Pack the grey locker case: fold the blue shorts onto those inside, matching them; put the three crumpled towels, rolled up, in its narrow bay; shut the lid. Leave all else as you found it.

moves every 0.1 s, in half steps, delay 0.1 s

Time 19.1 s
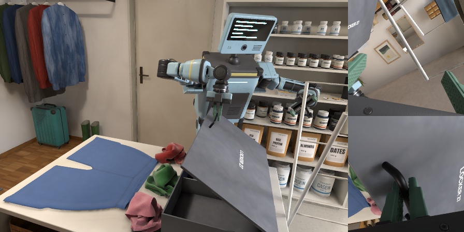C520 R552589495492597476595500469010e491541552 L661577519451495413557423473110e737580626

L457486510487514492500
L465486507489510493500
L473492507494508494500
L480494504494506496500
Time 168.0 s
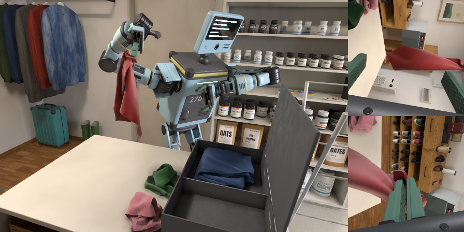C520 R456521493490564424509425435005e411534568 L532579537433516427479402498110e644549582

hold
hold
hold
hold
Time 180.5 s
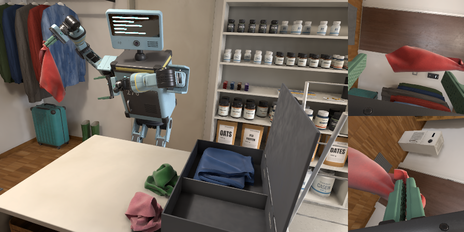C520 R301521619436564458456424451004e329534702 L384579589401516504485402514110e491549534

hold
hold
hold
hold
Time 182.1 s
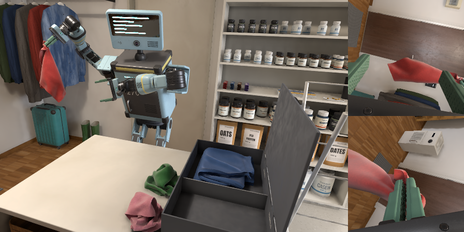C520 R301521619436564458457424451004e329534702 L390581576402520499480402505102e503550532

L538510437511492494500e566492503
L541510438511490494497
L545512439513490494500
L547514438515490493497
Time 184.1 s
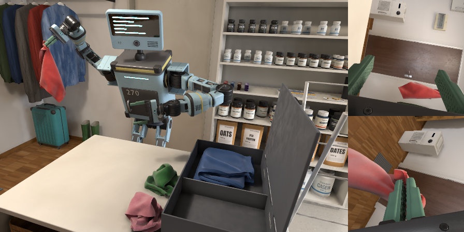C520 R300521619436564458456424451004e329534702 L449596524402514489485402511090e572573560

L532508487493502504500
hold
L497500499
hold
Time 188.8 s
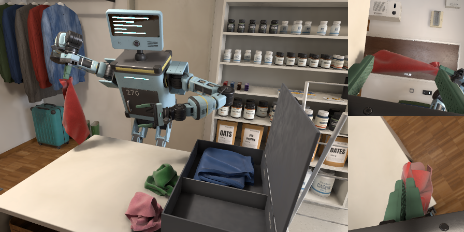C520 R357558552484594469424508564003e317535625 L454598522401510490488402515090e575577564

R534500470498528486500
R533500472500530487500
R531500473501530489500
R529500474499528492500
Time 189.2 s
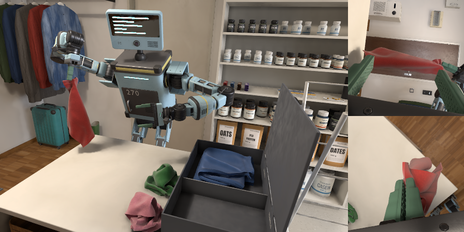C520 R365558546488595471441516579002e322533617 L454598522401510490488402515090e575577564

R529500474499528490500
R527500474501528489500
R518502484502518493500
hold
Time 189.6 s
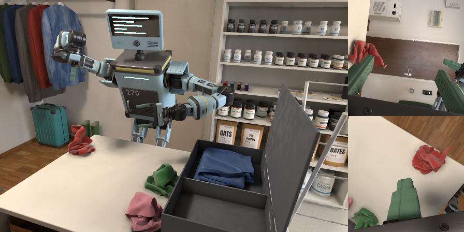C520 R371558540489596474460519589000e327531610 L454598522401510490488402515090e575577564

hold
R500500500500500500500
R500500500
hold
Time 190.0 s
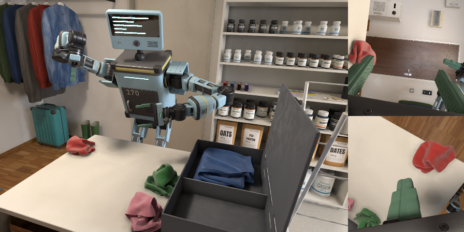C520 R371558540489596475461519590000e328531609 L454597522401510490488402515090e575577564

hold
hold
hold
hold
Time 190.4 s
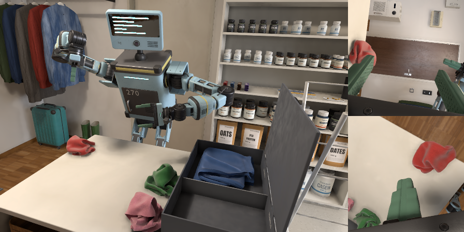C520 R371558540489596475461519590000e328531609 L454598522401510490488402515090e575577564

hold
hold
hold
R497516505502506499510
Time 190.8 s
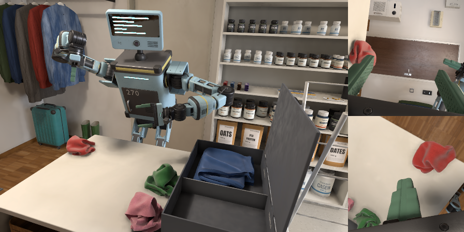C520 R371558540489596475461519590000e328531609 L454598522401510490488402515090e575577564

R494534513504510499516
R490544516506512500500
R490546516506514500509
R490548516508516498500
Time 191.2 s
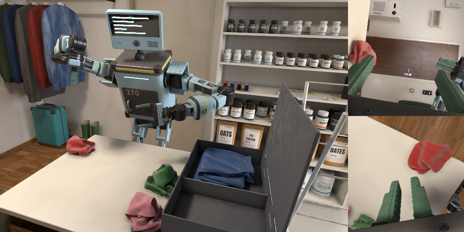C520 R370566543487597479468516593023e326533610 L454598522401510490488402515090e575577564

R491550518508516498510
R491552518508516499500
R489554518508516499510
R490556520508516498500
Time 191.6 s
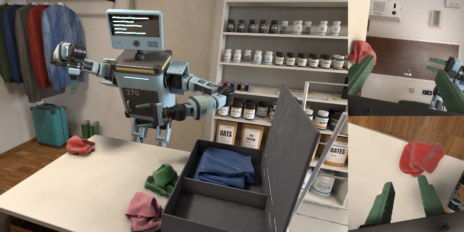C520 R367577546486598486480511597042e324538611 L454598522401510490488402515090e575577564

R490554520508516498509
R489554518508516499500e491516505
R489552518506516500508
R491548518506516500500
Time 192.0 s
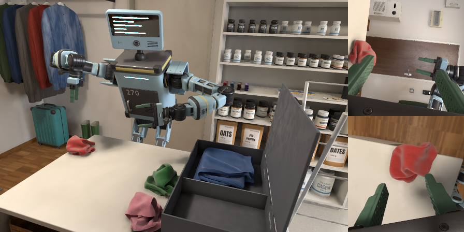C520 R365589550486599493492506600061e321543612 L454597522401510490488402515090e575577564

R492544515506514498508
R492542515506512498500
R492538515506512500500
R496522508
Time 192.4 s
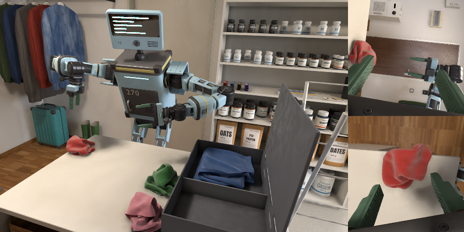C520 R363599554486599499503501600070e319547613 L454598522401510490488402515090e575577564

hold
R500500500
hold
R499502503499500498500
R490508508500504494500
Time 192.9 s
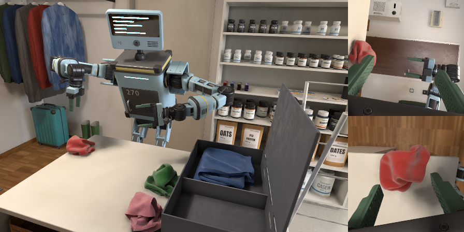C520 R363600555486599501505500600070e319548613 L454598522401510490488402515090e575577564

R478516516498506488500
R471522520497506484500
R468524523496508482500
R466524524496508482500
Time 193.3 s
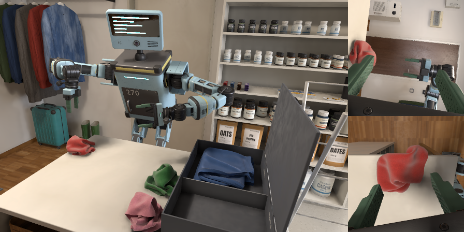C520 R358604558495600499509501600070e315552620 L454598522401510490488402515090e575577564

R466526524496508480500
R466524524496508480500
R464526525496508480500
R466524524496508482500
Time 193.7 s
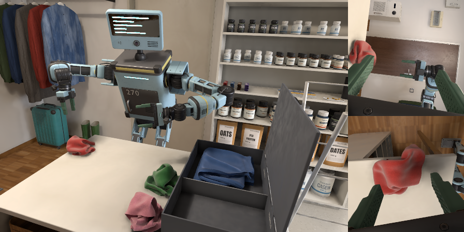C520 R350610563510599496516503599070e309558633 L454598522401510490488402515090e575577564

R468522523496508482500
R469520521497508484500
R474518517498506486500
R484510509499504492500
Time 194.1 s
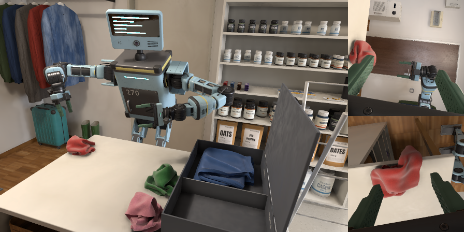C520 R343615568523597492522503598070e307562646 L454598522401510490488402515090e575577564

R495504504
R500500500500500500500
hold
R500502500
R498518501499500496500
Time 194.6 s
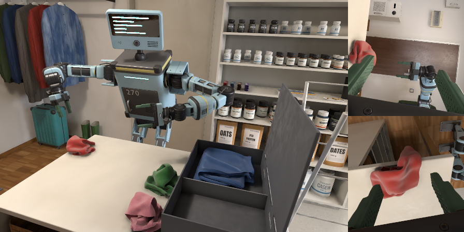C520 R342615569525596492523502597070e306563649 L455598522401510490488402515090e575577564

R497536503499502490500
R494544506498502488500
R493548504496502489500
R493552504496504487500
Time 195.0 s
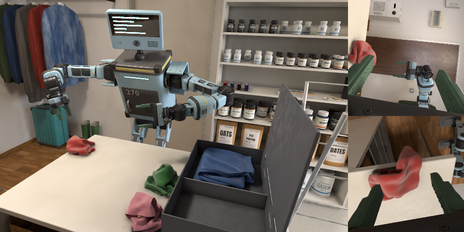C520 R341622570530595491524502597070e306565651 L454598522401510490488402515090e575577564

R494554506498504486500
R494556506498502486500
R493556504498502486500e500510506
R491552505496504487500e500508506
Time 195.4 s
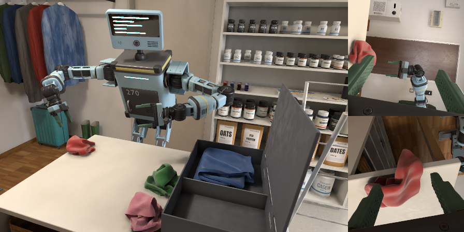C520 R340634571540591488526502597070e306569653 L454598522401510490488402515090e575577564

R493548504496504489500
R494546506498502488500
R495538504499502490500
R496522501498502494500
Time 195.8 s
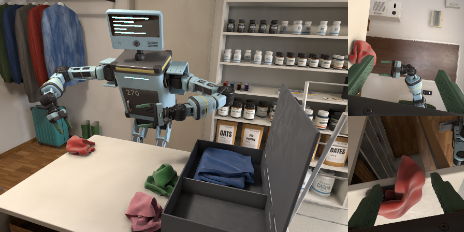C520 R338645572548586485528501596070e306571653 L454598522401510490488402515090e575577564

hold
R500500500
hold
R502502499
R504512499498500494500
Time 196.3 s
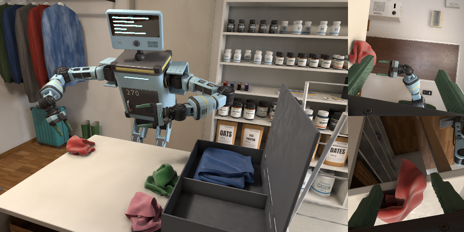C520 R338648572550585484529501596070e306572653 L454598522401510490488402515090e575577564

R508524498496500489504
R510530499496500487500
R510530497496500487500
R511530496497500484500
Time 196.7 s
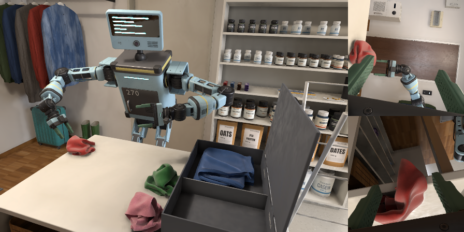C520 R339652571556581482529501596074e307574652 L454598522401510490488402515090e575577564

R515530495497502484505
R517532494495502485500
R519532494494500483500
R521530493494500483500
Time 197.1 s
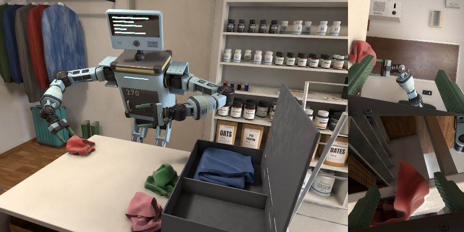C520 R342659570565573479530501595079e307579649 L454598522401510490488402515090e575577564

R521530493496502487500
R523530493497502490500
R525528492499500492500
R527524491499500492500
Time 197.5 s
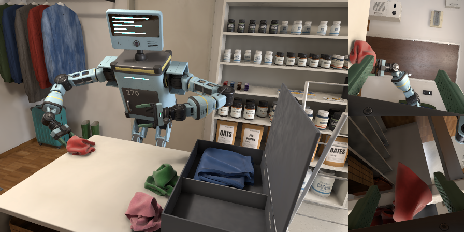C520 R347666569572565476531501595079e309585646 L454598522401510490488402515090e575577564

R529522491498500492500
R527520491498500494500
R529518491498500494500
R526516489498502494500
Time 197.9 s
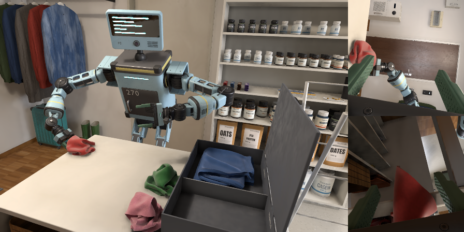C520 R353671567576561476530500595079e311590642 L454598522401510490488402515090e575577564

R525514492498502494500
R515508495
hold
hold
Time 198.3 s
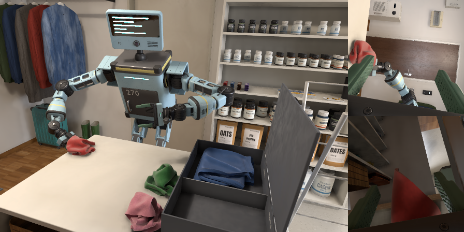C520 R358674565578558474531500595079e312593640 L454598522401510490488402515090e575577564

R500500500
R500500500500500500460
R500500500500500500460
R500500500500498500460
R500500500500500500460
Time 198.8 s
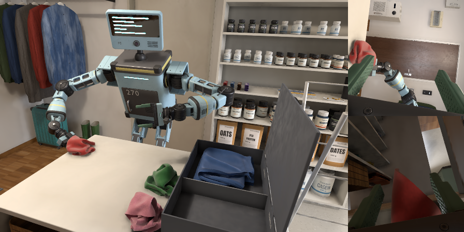C520 R358674565578558474531500595061e312593640 L454598522401510490488402515090e575577564

R500500500500500500460
R500500500500500500490
R500500500500500500491
R500500500500500500495
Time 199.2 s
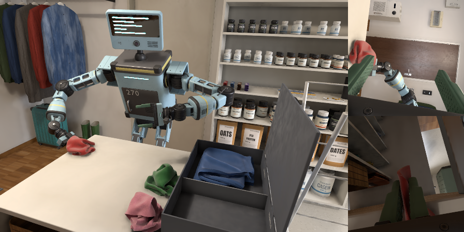C520 R358674565578558475531500595006e312593640 L454598522401510490488402515090e575577564

hold
hold
hold
hold
R490484503502500508500
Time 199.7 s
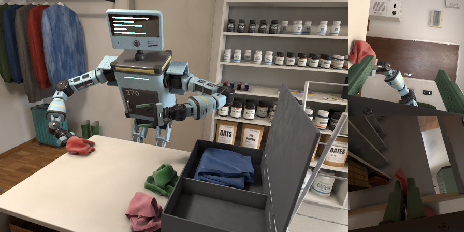C520 R358674565578558475531500595005e312593640 L454598522401510490488402515090e575577564

R481466506505500515500
R479458507506500517500
R481460506506500517500e487454511
R484460503506500517500
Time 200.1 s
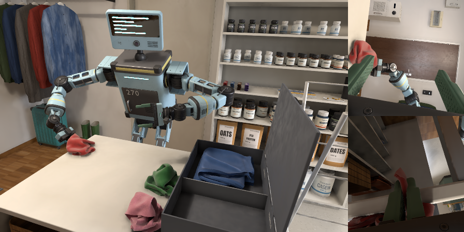C520 R355667566571566477531500595005e310587642 L454597522401510490488402515090e575577564

R486460502506498519500
R492460502506498519500
R496460499504498520500
R499458496504498518500
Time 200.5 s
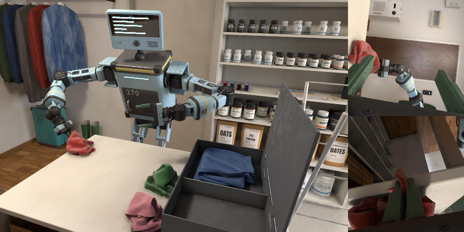C520 R352658567561577480531500595005e308578645 L454598522401510490488402515090e575577564

R503458495506496517500
R508458493504496520500
R514456491504496520500
R516456491504496520500
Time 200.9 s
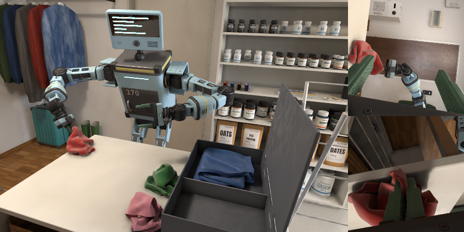C520 R353649566549585484528502596005e307572644 L454598522401510490488402515090e575577564

R518456490504496520500
R519454487504496520500e505472469
R519454487504496520500e506470467
R521454487505496522500e507468464
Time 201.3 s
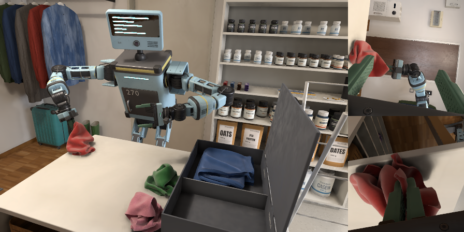C520 R357638563536592488526502597005e307567640 L454597522401510490488402515090e575577564

R521456487504494520500
R520454485501486516500
R522452484498480513500
R523450482496474512500
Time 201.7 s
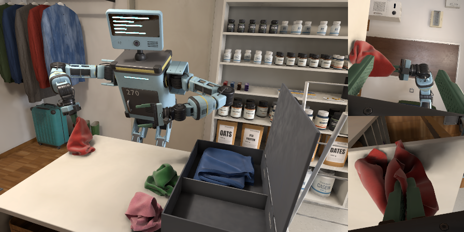C520 R361628560524597492518504598004e309561632 L454598522401510490488402515090e575577564

R525450479495470510500
R526450477495470510500
R528448476495470510500
R527448474493470511500e523466461
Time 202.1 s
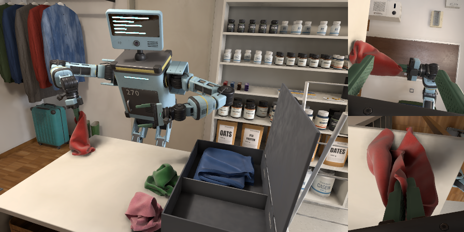C520 R367617556517598493496508600005e312556624 L454598522401510490488402515090e575577564

R529448474493470511500e524464463
R529448474493470511500e525470462
R529450472493468511500e526470464
R529450472493468511500
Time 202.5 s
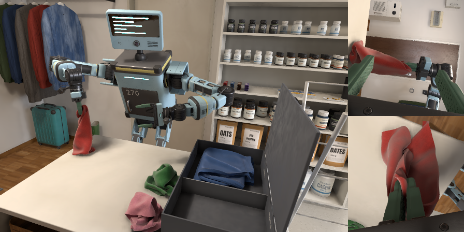C520 R373606550511599491473512596005e317549616 L454598522401510490488402515090e575577564

R529452472493468511500
R527454472494470513500
R523456474494470513500
R522458476495468510500
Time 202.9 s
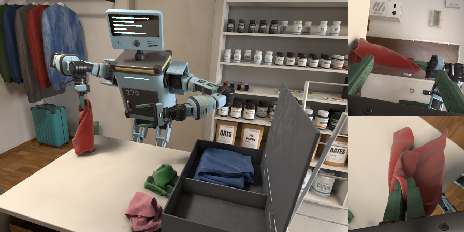C520 R379595544504599488451512586005e323542609 L454598522401510490488402515090e575577564

R522458476495466510500
R520462477497466509500
R520462479499466509500
R520462479498466507500
